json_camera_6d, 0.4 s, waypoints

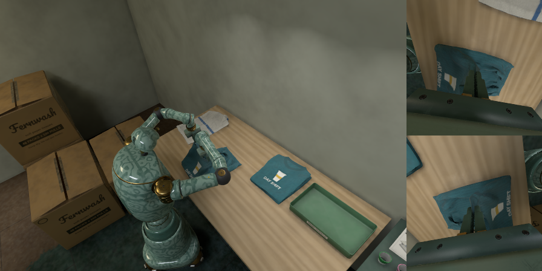R 40 157 1642, 21 69 69, -87 46 -19, 4. L -55 34 1796, 21 69 69, 87 -45 19, 4. Base. Camera 1428, -14 -73 -67
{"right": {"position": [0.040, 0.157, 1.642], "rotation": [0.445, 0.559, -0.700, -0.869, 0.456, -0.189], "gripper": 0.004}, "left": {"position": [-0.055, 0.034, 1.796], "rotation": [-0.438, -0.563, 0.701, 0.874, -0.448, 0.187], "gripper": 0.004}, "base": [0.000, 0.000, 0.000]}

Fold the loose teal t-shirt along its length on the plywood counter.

{"right": {"position": [0.040, 0.157, 1.642], "rotation": [0.445, 0.559, -0.700, -0.870, 0.456, -0.189], "gripper": 0.002}, "left": {"position": [-0.055, 0.034, 1.796], "rotation": [-0.438, -0.563, 0.701, 0.874, -0.448, 0.187], "gripper": 0.003}, "base": [0.034, -0.005, 0.000]}
